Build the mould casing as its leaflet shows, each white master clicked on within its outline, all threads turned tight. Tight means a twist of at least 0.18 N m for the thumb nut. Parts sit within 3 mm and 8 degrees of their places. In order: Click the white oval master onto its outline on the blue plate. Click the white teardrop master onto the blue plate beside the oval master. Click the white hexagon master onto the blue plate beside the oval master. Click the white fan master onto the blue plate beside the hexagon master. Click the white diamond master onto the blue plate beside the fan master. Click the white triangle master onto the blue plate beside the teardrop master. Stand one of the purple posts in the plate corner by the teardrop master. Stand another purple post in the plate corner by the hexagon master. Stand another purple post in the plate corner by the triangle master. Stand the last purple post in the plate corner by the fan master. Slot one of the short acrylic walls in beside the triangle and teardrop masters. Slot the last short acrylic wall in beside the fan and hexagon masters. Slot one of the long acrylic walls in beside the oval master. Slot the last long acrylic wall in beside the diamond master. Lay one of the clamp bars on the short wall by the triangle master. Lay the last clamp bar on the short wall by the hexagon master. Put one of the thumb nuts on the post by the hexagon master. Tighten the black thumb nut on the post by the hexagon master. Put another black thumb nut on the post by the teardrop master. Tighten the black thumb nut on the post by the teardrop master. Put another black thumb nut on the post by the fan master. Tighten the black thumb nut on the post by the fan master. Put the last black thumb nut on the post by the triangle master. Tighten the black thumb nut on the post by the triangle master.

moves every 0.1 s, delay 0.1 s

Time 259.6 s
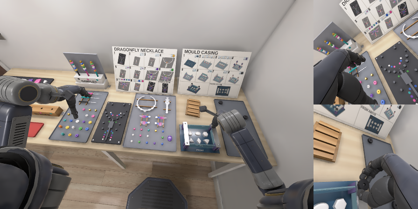C554 R577647326499600500565500576019t514529624i524563625m506563626r490543556l478542551e596623240 L417610328500600500492500400096t515512623i521394624m504394625r487393622l472396602e391607246

Rt501499500i500501500m500501500
Rt501498500i500503500m500502500
Rt501497500i500504500m500503500
hold
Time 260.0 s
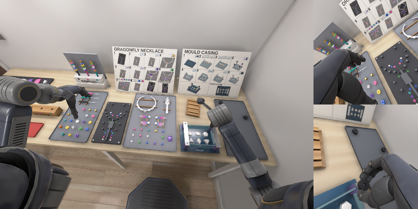C554 R577647326500600500581500559023t514528624i524565625m506565626r490543556l478542551e592624246 L417610328500600499492499400096t515512623i521394624m504394625r487393622l472396602e391607246

Rt500499500m500501499
R501500499500493500500m500501499
R501500499500473500500e515494476
R501500498500455500500i500501500m500501500r500499501l500499501e528484463
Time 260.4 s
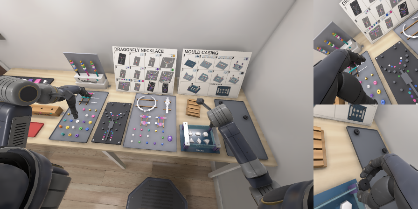C554 R577647326500600500580500560027t514526624i524567626m506568626r490543556l478542551e592624245 L417611328500600499492499400096t515512623i521394624m504394625r487393622l472396602e391607246

R501500497501448500500r500500503l500500503
R501499497501447500500t501499500r500499504l501498505
R501500498500449500500r500497504l501497504
R501500499500451501500r500498506l501498504
